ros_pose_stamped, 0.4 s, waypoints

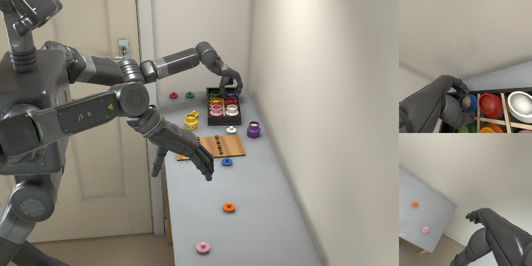R 383 -327 339, 0 0 -100, 100 0 0, 96, tips 15 -12 123, 21 106 124, 4 106 125, -13 107 122, -28 104 102. L 609 552 60, 0 1 -100, -90 -44 0, 41, tips 15 -19 124, 24 -74 126, 7 -75 125, -10 -41 63, -21 -39 58. Base. Camera 360 -1267 1030, 6 84 -53, 100 -7 -1
right_pose: {position: {x: 0.3831, y: -0.3266, z: 0.3388}, orientation: {x: -0.707, y: -0.707, z: 0.000, w: 0.001}}
right_gripper: {position: 0.0960}
right_thumb: {thumb_x: 0.0149, thumb_y: -0.0120, thumb_z: 0.1231}
right_index: {index_x: 0.0211, index_y: 0.1056, index_z: 0.1242}
right_middle: {middle_x: 0.0039, middle_y: 0.1063, middle_z: 0.1253}
right_ring: {ring_x: -0.0125, ring_y: 0.1067, ring_z: 0.1216}
right_little: {little_x: -0.0282, little_y: 0.1043, little_z: 0.1022}
left_pose: {position: {x: 0.6094, y: 0.5524, z: 0.0597}, orientation: {x: -0.850, y: 0.527, z: 0.003, w: 0.003}}
left_gripper: {position: 0.0408}
left_thumb: {thumb_x: 0.0154, thumb_y: -0.0188, thumb_z: 0.1243}
left_index: {index_x: 0.0242, index_y: -0.0741, index_z: 0.1256}
left_middle: {middle_x: 0.0065, middle_y: -0.0751, middle_z: 0.1252}
left_ring: {ring_x: -0.0097, ring_y: -0.0409, ring_z: 0.0626}
left_little: {little_x: -0.0211, little_y: -0.0394, little_z: 0.0581}
base: {forward: 0.0000, left: 0.0000, turn_left: 0.000}

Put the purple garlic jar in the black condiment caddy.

right_pose: {position: {x: 0.3832, y: -0.3266, z: 0.3388}, orientation: {x: -0.707, y: -0.707, z: 0.000, w: 0.001}}
left_pose: {position: {x: 0.6095, y: 0.5517, z: 0.0760}, orientation: {x: -0.850, y: 0.527, z: 0.003, w: 0.003}}
left_gripper: {position: 0.0405}
left_thumb: {thumb_x: 0.0155, thumb_y: -0.0185, thumb_z: 0.1243}
left_index: {index_x: 0.0242, index_y: -0.0738, index_z: 0.1255}
left_middle: {middle_x: 0.0066, middle_y: -0.0751, middle_z: 0.1252}
left_ring: {ring_x: -0.0097, ring_y: -0.0399, ring_z: 0.0654}
left_little: {little_x: -0.0213, little_y: -0.0397, little_z: 0.0591}
base: {forward: 0.0000, left: -0.0001, turn_left: 0.000}
